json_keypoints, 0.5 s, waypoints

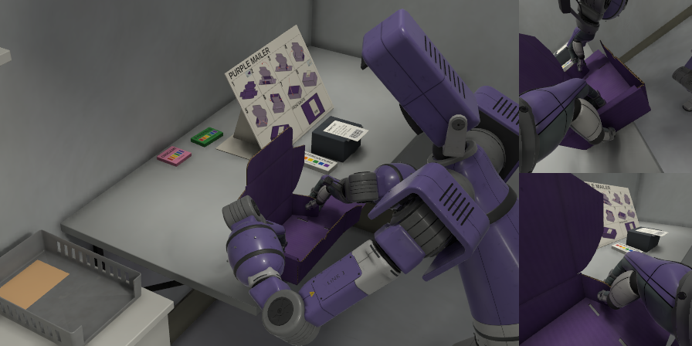R 499 -155 41, 53 21 -82, 50 -86 11, 0, tips 18 43 123, 20 54 126, 4 53 124, -13 51 121. L 469 89 32, 0 1 -100, 1 100 1, 31, tips 15 -27 124, 21 -72 125, 4 -74 125, -13 -71 122. Base. Camera -322 1396 1273, 45 -71 -54, -85 -53 0
{"right": {"points": [434.9, -180.5, 139.0, 494.0, -146.8, 39.6, 504.0, -164.0, 41.7], "thumb": [18.4, 42.8, 122.7], "index": [19.6, 54.4, 125.8], "middle": [3.9, 52.8, 124.3], "ring": [-12.7, 50.5, 121.4]}, "left": {"points": [469.1, 87.9, 152.2, 468.8, 114.1, 32.4, 468.4, 63.2, 32.0], "thumb": [14.9, -26.8, 123.6], "index": [20.9, -71.6, 125.1], "middle": [3.8, -73.9, 124.8], "ring": [-12.9, -70.7, 121.7]}, "base": [0.0, 0.0, 0.000]}

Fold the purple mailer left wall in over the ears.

{"right": {"points": [438.8, -180.3, 126.2, 494.9, -146.7, 25.1, 505.0, -163.8, 27.0], "thumb": [19.9, 73.3, 105.8], "index": [18.8, 33.0, 115.9], "middle": [4.9, 44.1, 119.7], "ring": [-11.8, 45.7, 119.2]}, "left": {"points": [470.5, 114.1, 148.6, 470.0, 110.0, 27.8, 469.8, 81.4, 32.3], "thumb": [16.1, -38.1, 120.8], "index": [21.0, -62.8, 122.9], "middle": [3.8, -69.1, 123.7], "ring": [-11.9, -67.1, 120.8]}, "base": [0.0, 0.1, 0.000]}
